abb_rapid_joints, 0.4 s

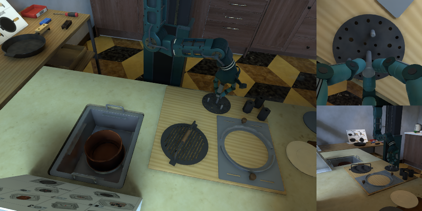R joints -87 -6 109 14 -65 158, 75 328 838, 0 0 -100, 29 -96 0, 12, tips 0 -15 152, 12 7 151, -12 7 152. Torso joints 755. Base. Camera 813 238 1465, -65 -18 -73, -32 95 5
MoveAbsJ [-86.6,-6.3,108.8,14.2,-65.1,157.9], vmax, fine, tool0;
g_MoveTo 11.5;
Set_thumb [0.0,-14.7,151.7];
Set_index [11.6,6.7,151.4];
Set_middle [-12.2,7.1,152.1];
Set_torso [754.5];
Set_base [0.0,0.0,0.0];

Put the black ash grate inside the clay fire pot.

MoveAbsJ [-81.7,-9.2,118.2,15.9,-72.1,156.0], vmax, fine, tool0;
g_MoveTo 13.3;
Set_thumb [0.0,8.8,137.7];
Set_index [-16.1,-9.4,130.8];
Set_middle [17.4,-10.5,129.5];
